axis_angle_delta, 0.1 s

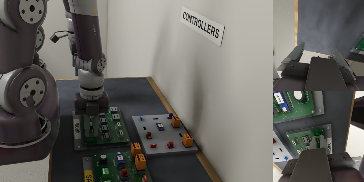R 241 -33 44, 0 0 -100, -100 6 0, 14. L 245 357 96, 0 0 -100, 0 -100 0, 94. Base. Camera 126 -764 540, 29 85 -43, 95 -29 7

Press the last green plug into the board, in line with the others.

right position: -0.2 0.0 -0.7; rotation: -0.39 0.92 0.01 0.3; gripper: 0.0
left position: 0.0 0.0 0.0; rotation: 0.89 -0.45 -0.01 0.1
base: 0.0 0.0 0.0
